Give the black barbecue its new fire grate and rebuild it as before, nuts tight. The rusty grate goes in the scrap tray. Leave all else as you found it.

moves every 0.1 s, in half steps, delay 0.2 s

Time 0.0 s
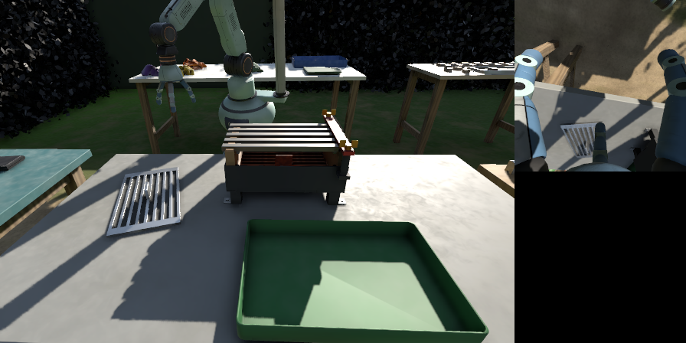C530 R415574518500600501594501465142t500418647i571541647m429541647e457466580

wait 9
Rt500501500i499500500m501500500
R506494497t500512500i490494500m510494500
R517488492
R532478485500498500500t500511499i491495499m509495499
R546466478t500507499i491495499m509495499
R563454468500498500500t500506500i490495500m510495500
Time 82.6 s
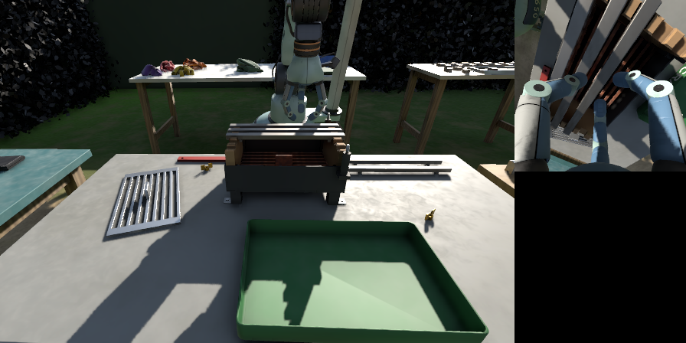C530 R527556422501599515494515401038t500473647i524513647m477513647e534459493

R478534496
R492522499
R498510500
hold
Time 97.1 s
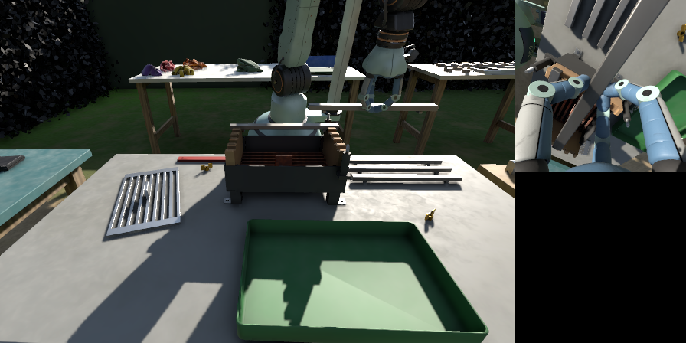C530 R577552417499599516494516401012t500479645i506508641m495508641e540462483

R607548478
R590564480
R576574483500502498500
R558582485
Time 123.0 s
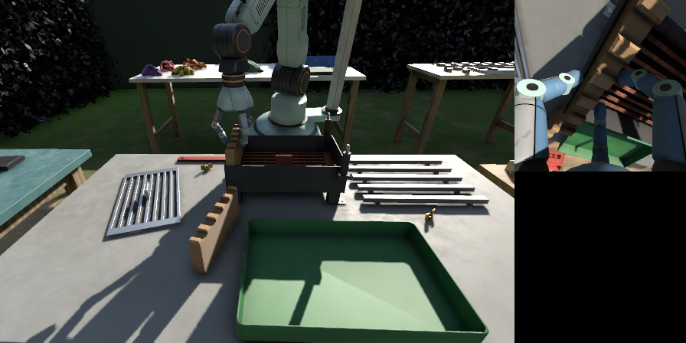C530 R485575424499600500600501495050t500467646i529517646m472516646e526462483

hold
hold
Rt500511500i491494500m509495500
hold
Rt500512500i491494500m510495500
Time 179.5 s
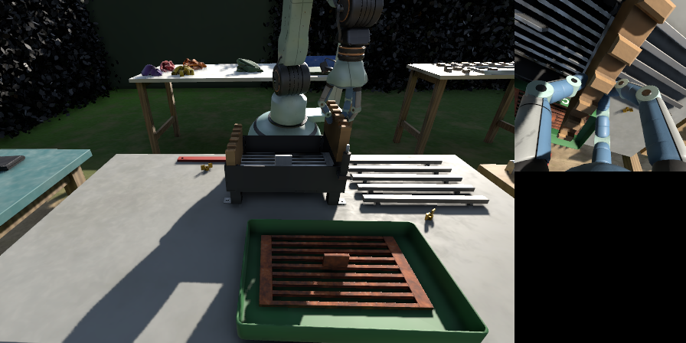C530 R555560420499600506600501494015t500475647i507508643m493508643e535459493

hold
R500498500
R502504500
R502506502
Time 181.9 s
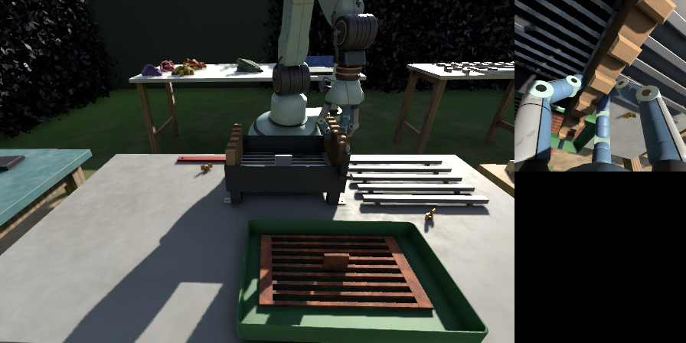C530 R556571421499600500600501494015t500475647i507508643m493508643e535459490

R498506500
R498506502
R500506502
R500506500
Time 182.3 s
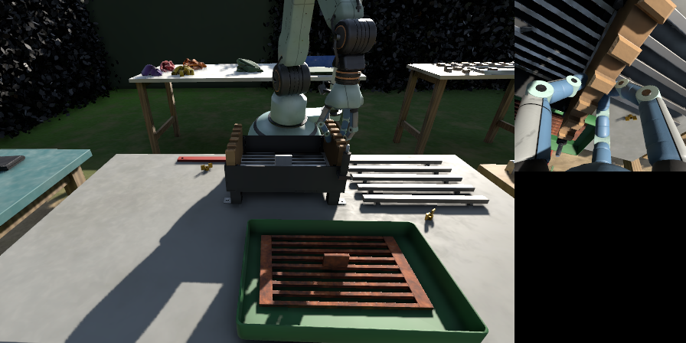C530 R556574421499600500600501495015t500475647i507508643m493508643e536460489

R500506500
R500506500
hold
R500494500
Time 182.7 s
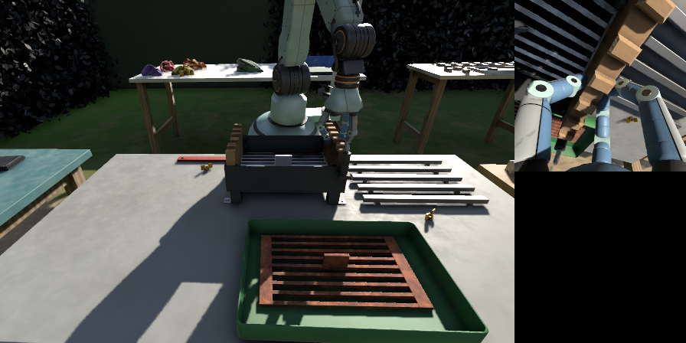C530 R556576421499600500600501495015t500475647i507508643m493508643e536460488

hold
hold
hold
hold
hold
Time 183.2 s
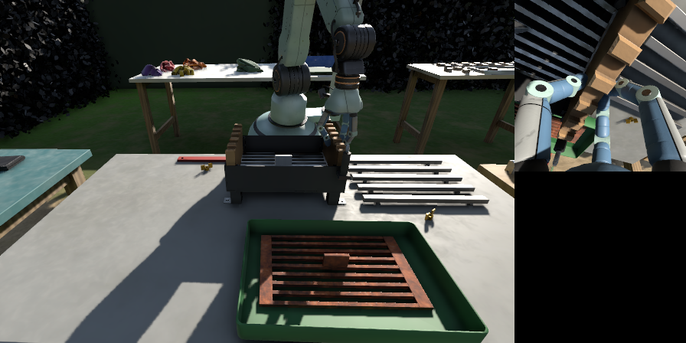C530 R556576421499600500600501495015t500475647i507508643m493508643e536460487

R498500500t500526487i495487494m506486493
Rt500508497i499496499m501496499
R500500502500500500500t500498500i501500500m499500500
Rt500496500i503501500m497501500
Rt500495500i507502501m493502501
Rt500489499i519508502m480508502
R498500500t500492500i523508503m476509502
Rt500499500m481506502
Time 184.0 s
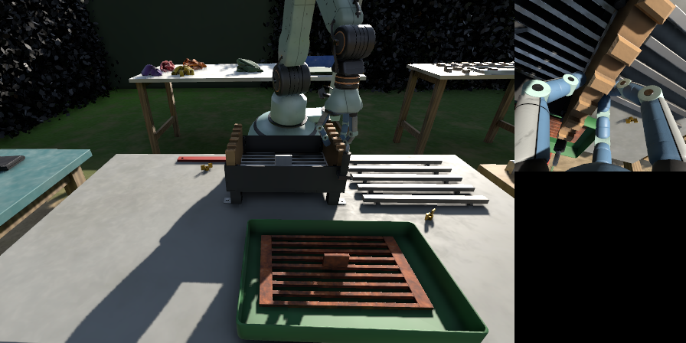C530 R556576421499600500600501494022t500471647i509510643m491510643e536460487

Ri507502501m493502501
Ri500500501m500499501
hold
hold
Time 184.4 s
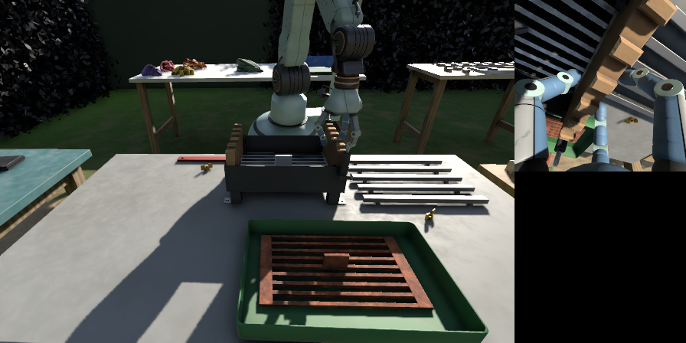C530 R556576421499600500600501494054t500466647i530518646m469518646e536460487

R500498500
R500490500
R500476500
R500456500
R502442498500502500500
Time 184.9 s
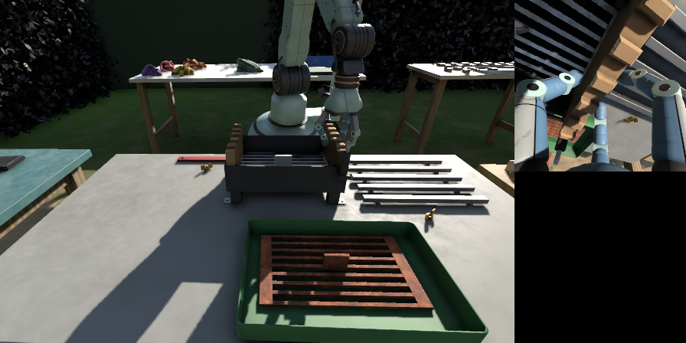C530 R556576421499600500600501494051t500467647i529517647m471517647e536460488

R513444495500510500500
R525456490502520500500
R544478480504534500500
R561502470504548500500
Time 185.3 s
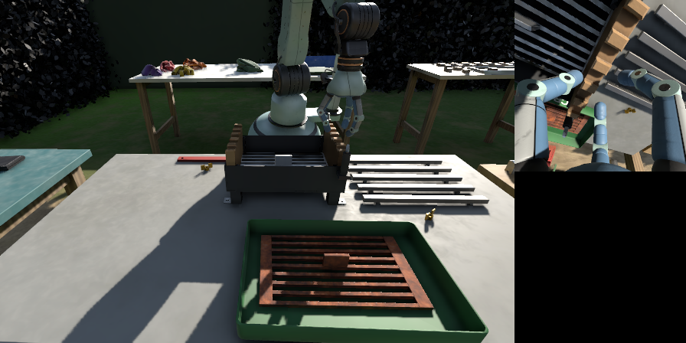C530 R557564421499600500600501491050t500467647i529517647m471517647e535459493

R578524463506560501500
R590540458506570501500
R594550457506574503500
R596558457506576503500
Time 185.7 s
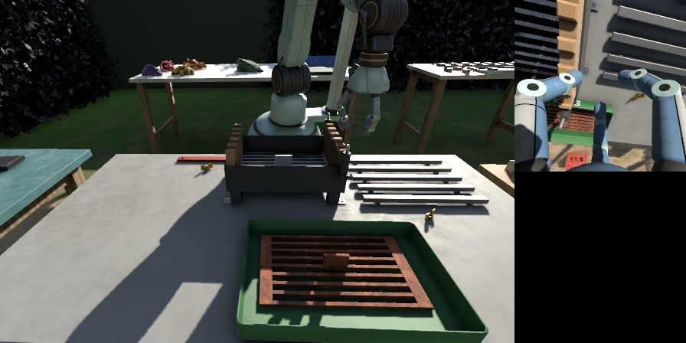C530 R570564415499600503591502458050t500467647i529517647m471517647e539461484

R597560455506578503500
R597560455506576505500
R590556458506570505500
R580554463506564505500
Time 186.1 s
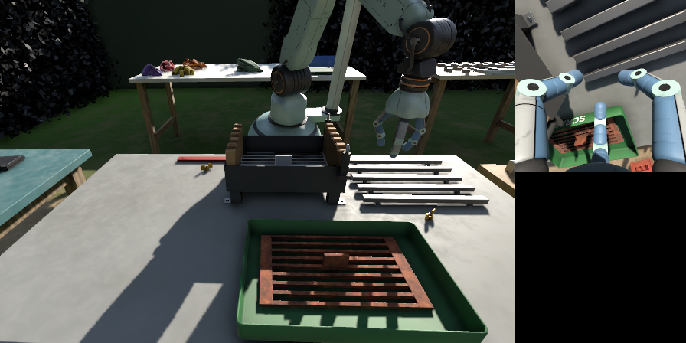C530 R591576405499600509553508415050t500467647i528517647m471517647e552472466

R565556470504552504500
R548558478502538502500
R530562485500524502500
R515562491500514500500
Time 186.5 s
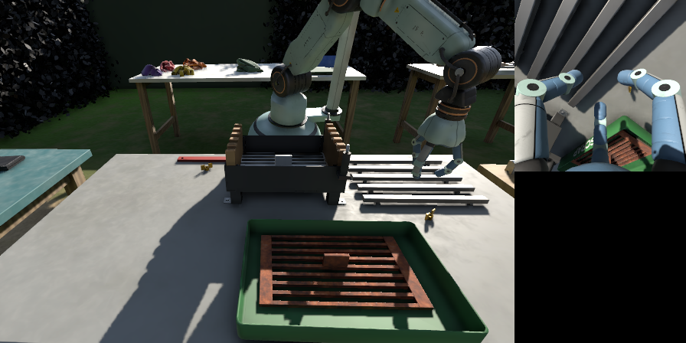C530 R608588397499599513508513401050t500467647i528517647m471517647e564486453

R506548497
R500526498
R498512500
hold
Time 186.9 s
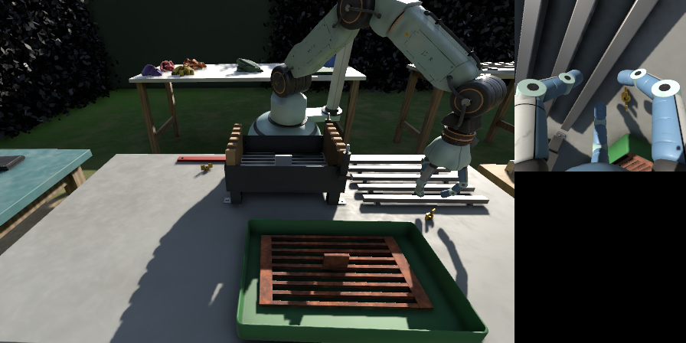C530 R613601395500599514495514401050t500467647i528517647m471517647e569494447

hold
Rt500501500i499499500m501499500
R500504500t500505500i496497500m504497500
R502510500t500505500
R502520502t500505500i496497500m504498500
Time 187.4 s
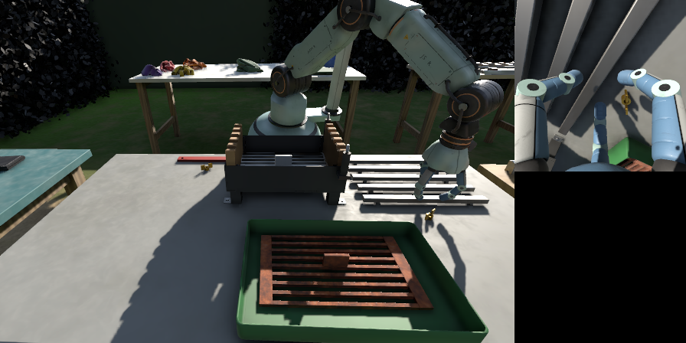C530 R613602395500599514495514401050t500467647i528517647m471517647e569495447

R500526502t500507498i492495497m508496497
R500524500t500501500i499500500m501500500
R500520498i500500501
R500514500
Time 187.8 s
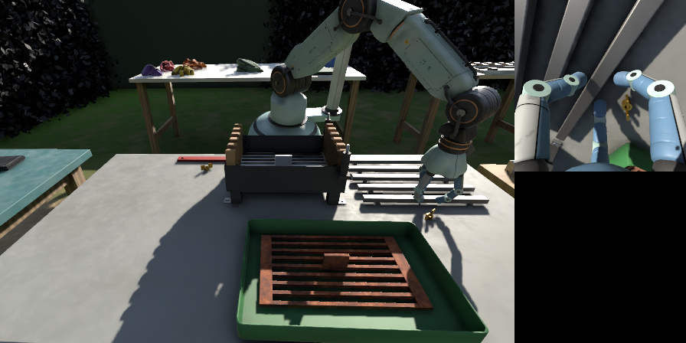C530 R613605395500599514495514401040t500472647i524514647m476514647e570496446

R500510500
hold
R500502500
hold
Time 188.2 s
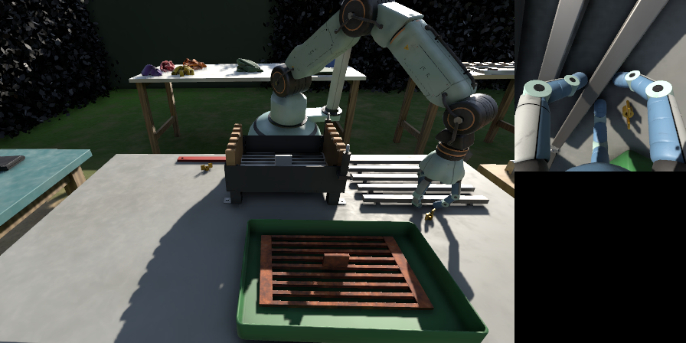C530 R613609395500599514495514401038t500473647i523513647m476514646e571498445

hold
Rt500511500i495497499m510494500
hold
Rt500502500i495497500m506496500
Rt500498499i496498500m504497500
Ri496497500
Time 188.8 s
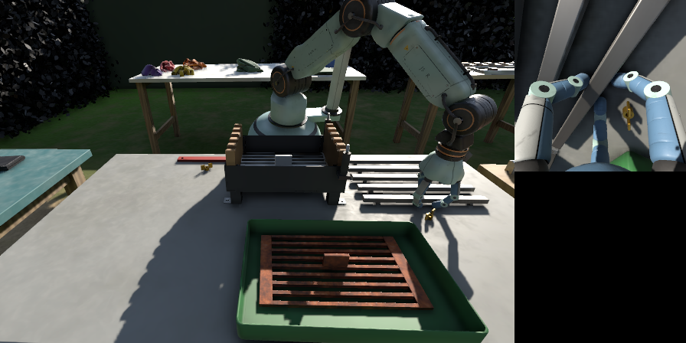C530 R613610395500599514495514401029t500478648i520512647m482511647e571498445

Rt500502499m502498499
Rt500514495i488493493m513492492
Rt500524489i477486484m525485483
Rt500530484i470482476m531481475
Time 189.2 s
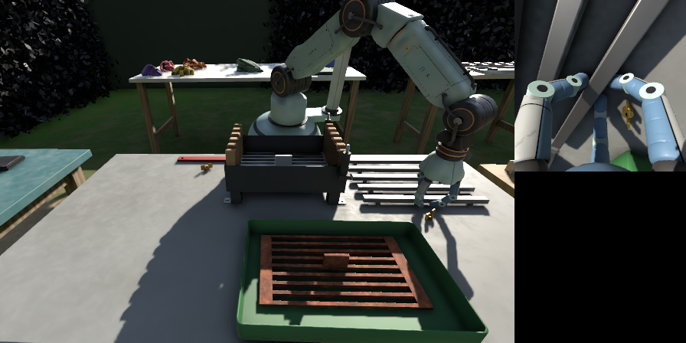C530 R613610395500599514495514401026t500475647i517510647m484510647e570498445

Ri477484481m524482479
R500496500m521483481
R500492500i480484483m520483482
R500484500t500527485i481484484m519483483
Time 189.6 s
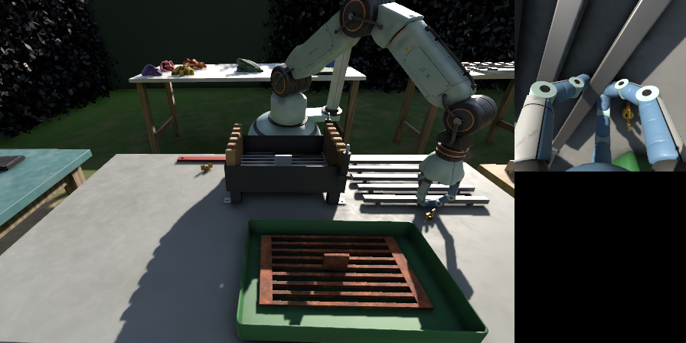C530 R613610395500599514495514401012t500479646i507508642m496508642e571498445

R500474500
R500472500
R500472500t500526486i482485485m518484484
R500480500
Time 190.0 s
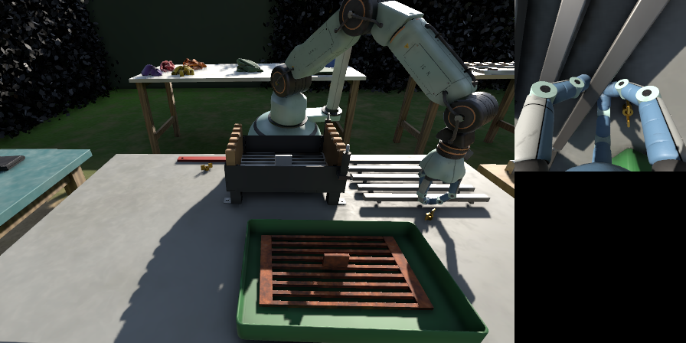C530 R613608395500599514495514401012t500479646i507509642m496508642e570497446

hold
Rt500525486
Rm517484485
hold
